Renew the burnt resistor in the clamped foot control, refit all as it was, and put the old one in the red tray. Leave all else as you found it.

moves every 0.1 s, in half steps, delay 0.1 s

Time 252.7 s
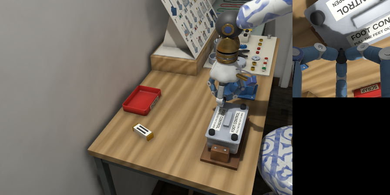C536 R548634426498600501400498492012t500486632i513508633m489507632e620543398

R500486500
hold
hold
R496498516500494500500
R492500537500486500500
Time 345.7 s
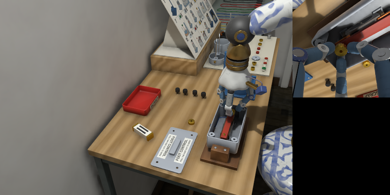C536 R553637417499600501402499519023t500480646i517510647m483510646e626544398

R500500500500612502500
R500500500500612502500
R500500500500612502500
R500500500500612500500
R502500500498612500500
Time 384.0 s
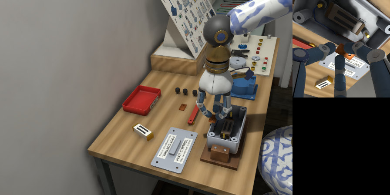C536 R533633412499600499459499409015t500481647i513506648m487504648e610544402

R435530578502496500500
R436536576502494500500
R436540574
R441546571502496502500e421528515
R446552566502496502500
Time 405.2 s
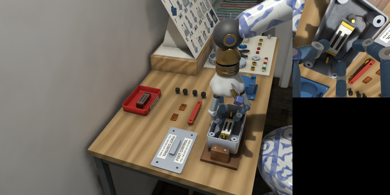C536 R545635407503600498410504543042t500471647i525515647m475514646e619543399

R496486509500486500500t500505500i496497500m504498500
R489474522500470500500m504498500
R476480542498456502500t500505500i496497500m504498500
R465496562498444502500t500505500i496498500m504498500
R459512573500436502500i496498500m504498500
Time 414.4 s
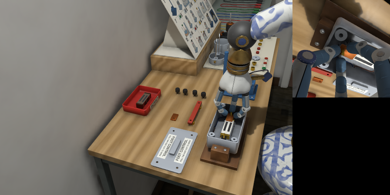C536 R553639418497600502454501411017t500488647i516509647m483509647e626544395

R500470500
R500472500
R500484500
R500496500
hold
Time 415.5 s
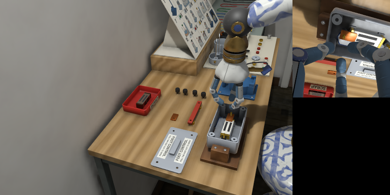C536 R548631420498600502422500437025t500479647i517510647m482510647e621543397

R451510516498588502500
R453512516500588502500
R451514516500588502500
R452516514499588504500
R453518516500588502500
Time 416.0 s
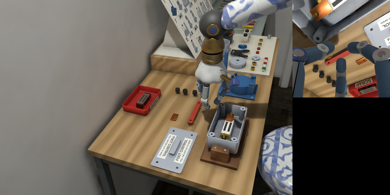C536 R534634425499600502401499516025t500479647i517510647m482510647e607544405

R456518515500590502500
R456520515500588502500
R455520517500590502500
R454522514500590502500
R456524515500588502500
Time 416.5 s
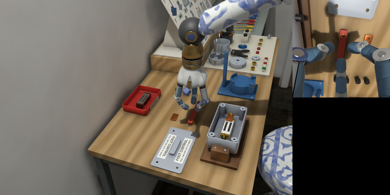C536 R521640429500600501448499585025t500479647i517510647m482510647e594548412

R458524515500586502500
R458524513500588502500e459518517
R460526512500584502500
R469526511500570502500
R480520506500552502500
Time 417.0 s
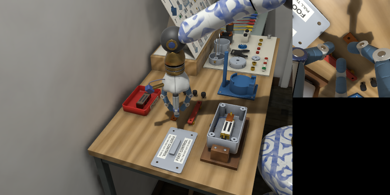C536 R510647433500600500526500597025t500479647i517510647m482510647e582553416

R491510504502530500500
hold
hold
hold
hold
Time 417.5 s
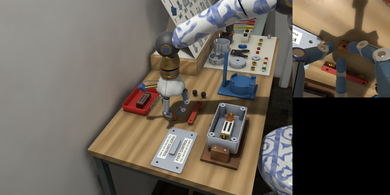C536 R508649434500600501543499590025t500479647i517510647m482510647e580554415

R502510500500498502500
R503522503498496502500
R502524502498496500500
R500520500500498500500
R500512498
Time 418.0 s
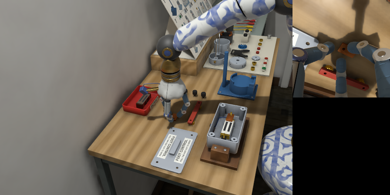C536 R508653434499600500541500591025t500479647i517510647m482510647e579555416

hold
hold
hold
Rt500505501i496497500m505497500
hold
Rt500506501i495497500m505497500
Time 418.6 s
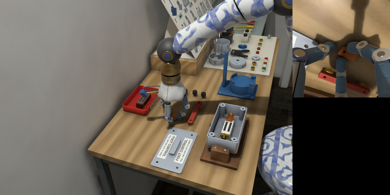C536 R508655434499600500541500591018t500483648i515508647m485508647e579555416

Rt500507499i494497499m506497499
Rt500506499i494497499m507496498
Ri493497498m508497497
Ri492498498
hold
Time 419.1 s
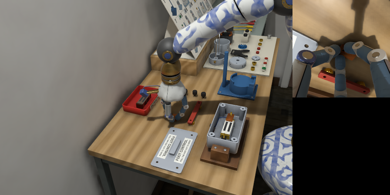C536 R508654434499600500541500591010t500490647i513506648m487505648e579555416

hold
R500502500i492499497
Rm508499497
R500500500
R500496500
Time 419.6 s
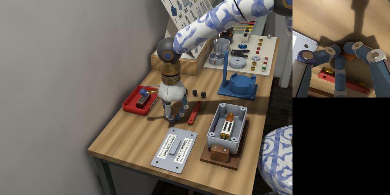C536 R508654434499600500541500591010t500490647i513506648m487505648e579555416

R500492500
R502488500
R502484500
R500482500
R500488500
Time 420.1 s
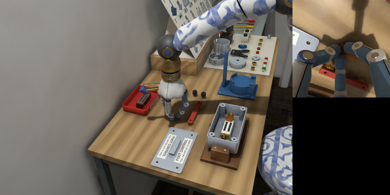C536 R508651434499600500541500591010t500490647i513506648m487505648e580554416

hold
hold
R514486483
R531472464
R544462449
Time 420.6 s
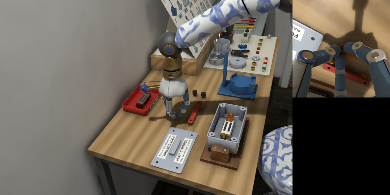C536 R512647430499600500541500591010t500490647i513506648m487505648e585552413

R553458440498500502500
R558454435
R558454433
R558458433498500500500
R559462431
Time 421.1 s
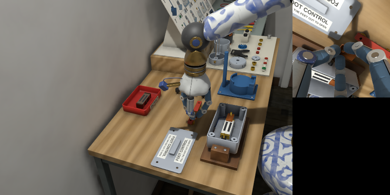C536 R527636412497600499541502591010t500490647i513506648m487505648e604545404

R561468430498500500500
R559476431
R550492442498498500500
R536508457
R520522474498500500500
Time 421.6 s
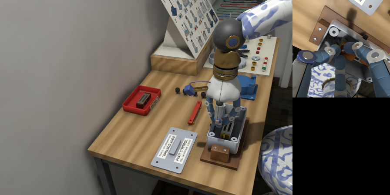C536 R541632395496600498540503591010t500490647i513506648m487505648e620543398

R509526490
R502518498
hold
R500500500
hold
R500500500
R500502500
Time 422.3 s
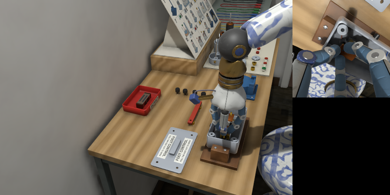C536 R542636394496600498541504591010t500490647i513506648m487505648e619543398

R500504498502500502500
R500504498
R500504500
R500504500
R500504500
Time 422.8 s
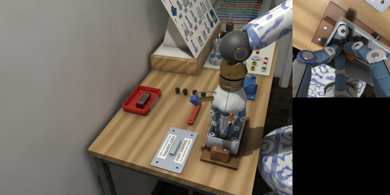C536 R542637394495600498541503591010t500490647i513506648m487505648e619543398

hold
hold
hold
R500506500
R500510500
R500512500
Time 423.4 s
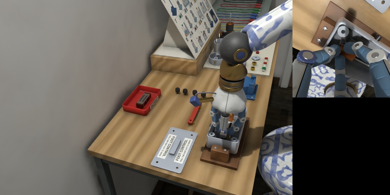C536 R542638394495600498541503591010t500490647i513506648m487505648e619543398

R502512500
hold
hold
hold
Ri503502500m495503500
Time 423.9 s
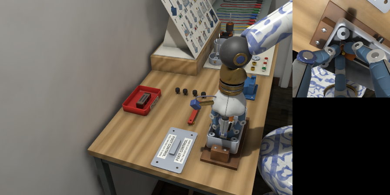C536 R542640394495600498541503591010t500490647i513506648m487505648e618543398

Ri504503500
Ri506503501
Ri503502500m497502500
Ri500501499m500501499
Rm501501499
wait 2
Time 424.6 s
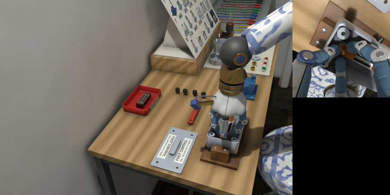C536 R542640394495600498541503591016t500490647i516509647m483509647e618543398

Ri500501499
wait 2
R500488500t500490500m500501500
R500474500i501500500m499501500
R500470500
R500474500
R500484500
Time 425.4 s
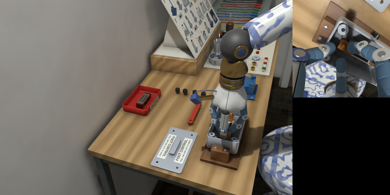C536 R542634394495600498541503591023t500480647i517510646m483510647e621543398

hold
hold
R494492519500482500500t500498500i502502500m498501500
R485486540500462498500t500493500i506504500m494503500
R478492563502444498500t500494500m495503500
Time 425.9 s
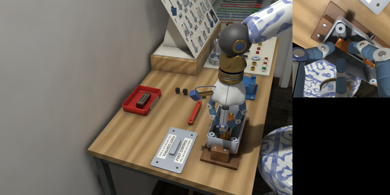C536 R540632398496600498527503596028t500478647i519511646m481511647e620543398

R472500580504430501500i504502500
R470508588504422501500
R468514589504420499500
R468520587502420498500
R470528588502420498500
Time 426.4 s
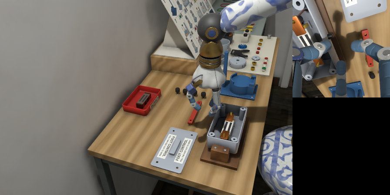C536 R532635422498600498457501590036t500474647i523513646m477513647e607544404

R473538584504418499500
R475546572504422501500
R483548549502434500500
R489544528502450500500
R495526511502474500500
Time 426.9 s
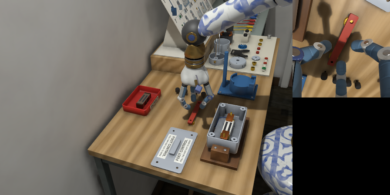C536 R527647439499600500411500545036t500474647i523513646m477513647e594548412

R500508502
hold
R500500498500500500500
hold
R500502500
R500512500
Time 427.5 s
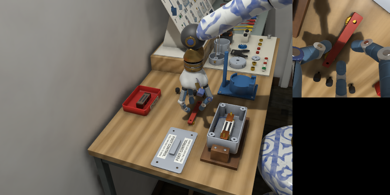C536 R527648439500600500409500542036t500474647i523513646m477513647e594548412

R500522500
R500526500
R500522500
R500512500
hold
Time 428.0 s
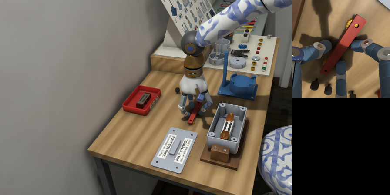C536 R527654439500600500409500543036t500474647i523513646m477513647e591549413

R500500500
hold
Rt500503500i498499500m503499500
Rt500509500i493496500m508496500
Rt500502499i498499499m502499499
R500500502t500505498i493496498m506496497
Rt500505500i497498500m504498500
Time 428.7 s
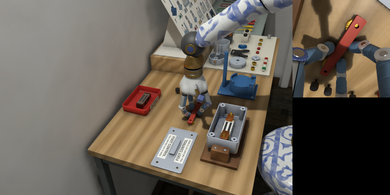C536 R526654439500600500409500542026t500479646i518511646m482510646e591549413

Rt500503501m502498501
Rt500497500i500500501m497501501
Rt500502498i497498498m502498498
Rt500506497i493496496m506496496
Rt500508497i492495496m509495496
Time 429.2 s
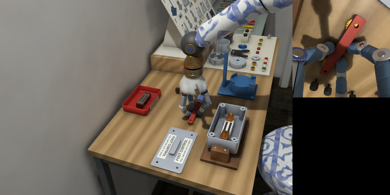C536 R526654439500600500409500543021t500480646i515509645m485509645e591549413

Rm507495497
R500496500
R500492500502500502500t500507497
R500490500
R500486498500500500500
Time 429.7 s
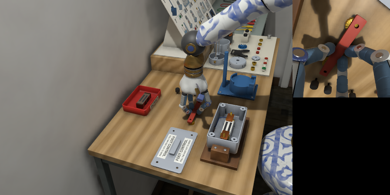C536 R526653439499600501410498543015t500481646i510509644m490509644e592548413

R500482500
R500482500
R502488500
R500496500
hold
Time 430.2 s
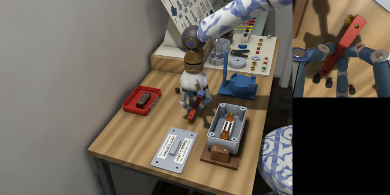C536 R527649439499600500410499543015t500481646i510509644m490509644e594548412

hold
R506476493
R513450480498500498500
R525438461i499495498
R534442442498500498500
R543452428499500496500
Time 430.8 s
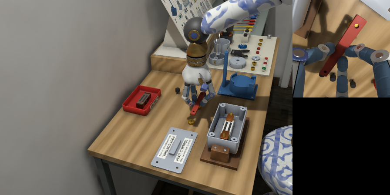C536 R530639433500600500409500543015t500481646i511508644m490509644e603545407

R548462423497500495500i497496498
R551476419497500495500
R549492421
R539510435497500495500
R529522455
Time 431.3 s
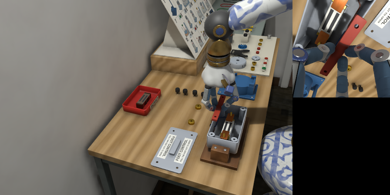C536 R543632411502600499409503542015t500481646i510509644m490509644e618543399

R514528476
R506528491
R500518498
hold
hold
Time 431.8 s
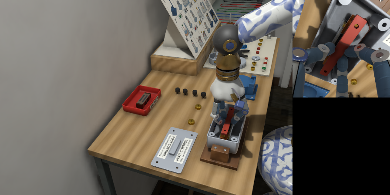C536 R546638407504600498410505542015t500481646i510509643m490509644e617543399

hold
R502502500502502498500
hold
R500504500502502498500
R500506502
